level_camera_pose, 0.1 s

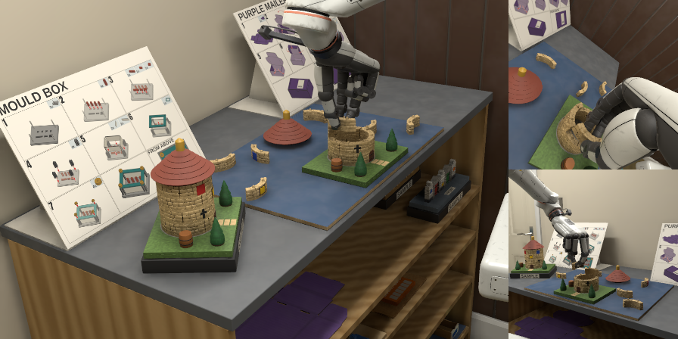R 144 578 1445, 0 100 0, 62 0 79, 10, tips 21 50 176, 33 82 178, 8 81 178, -15 61 80, -31 59 72. Base. Camera 708, -3 43 90, 100 6 0
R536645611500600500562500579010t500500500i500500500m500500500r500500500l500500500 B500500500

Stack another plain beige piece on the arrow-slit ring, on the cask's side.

R536645611502600502559498581000t501511497i499495499m500494497r500501500l501500500
